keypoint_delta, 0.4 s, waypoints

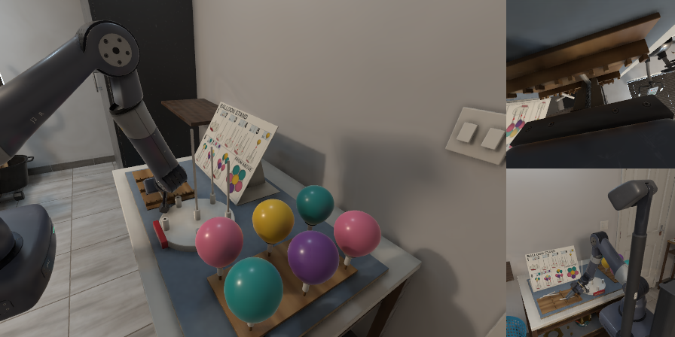R -321 466 752, -48 57 67, -82 -1 -57, 6. Base. Camera 1340, 2 45 90, 100 -5 0

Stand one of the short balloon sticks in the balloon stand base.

R502459496499511490508512496 B500500500
